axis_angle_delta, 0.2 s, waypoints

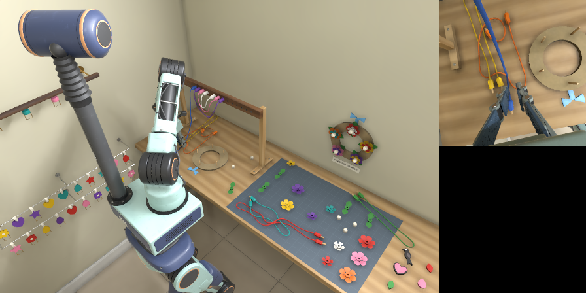R 405 428 60, 25 2 -97, 4 -100 -1, 20. Base. Camera -315 -697 1123, 50 57 -65, 71 -70 -7

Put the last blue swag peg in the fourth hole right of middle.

position: -2.2 0.3 1.1; rotation: -0.03 0.04 1.00 10.0
